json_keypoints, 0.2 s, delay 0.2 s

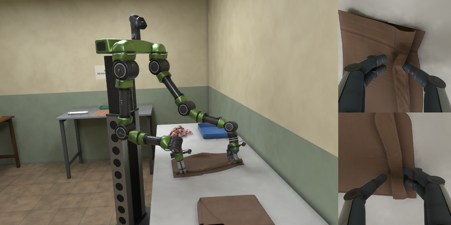R 377 -126 33, 13 21 -97, 51 -85 -12, 31, tips 0 -25 146, 12 23 147, -12 23 147. L 640 123 34, -14 31 -94, 55 -76 -34, 31, tips 0 25 146, 12 -23 146, -12 -23 146. Base. Camera 909 -1458 709, -40 89 -21, 91 40 -4
{"right": {"points": [361.7, -152.1, 149.5, 364.3, -104.7, 36.4, 390.3, -148.1, 30.3], "thumb": [0.0, -24.6, 145.6], "index": [11.5, 23.4, 146.8], "middle": [-11.5, 23.5, 146.7]}, "left": {"points": [656.8, 85.8, 146.7, 653.7, 103.5, 25.4, 625.5, 142.4, 42.5], "thumb": [0.0, 24.9, 145.5], "index": [11.5, -23.1, 146.5], "middle": [-11.5, -23.3, 146.4]}, "base": [0.0, 0.0, 0.000]}

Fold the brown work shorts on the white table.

{"right": {"points": [362.9, -153.3, 150.0, 364.3, -103.8, 37.1, 392.7, -151.3, 30.5], "thumb": [0.0, -27.1, 145.4], "index": [11.5, 25.8, 146.6], "middle": [-11.5, 25.8, 146.6]}, "left": {"points": [657.2, 84.8, 146.9, 655.6, 100.5, 24.7, 624.5, 143.4, 43.5], "thumb": [0.0, 27.5, 145.5], "index": [11.5, -25.9, 146.4], "middle": [-11.5, -26.0, 146.5]}}
